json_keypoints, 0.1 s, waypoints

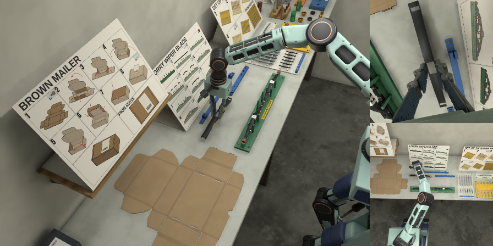R 651 -68 901, 2 0 -100, 100 -5 2, 20. Base. Camera 257 858 1926, 35 -58 -73, -89 -45 -7
{"arm": {"points": [648.4, -68.8, 1020.9, 630.5, -67.6, 900.6, 670.5, -69.4, 901.3]}, "base": [0.0, 0.0, 0.000]}

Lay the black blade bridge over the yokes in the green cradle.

{"arm": {"points": [619.7, -96.3, 1040.9, 609.4, -95.1, 921.0, 629.4, -96.0, 920.9]}, "base": [0.3, -0.1, 0.000]}
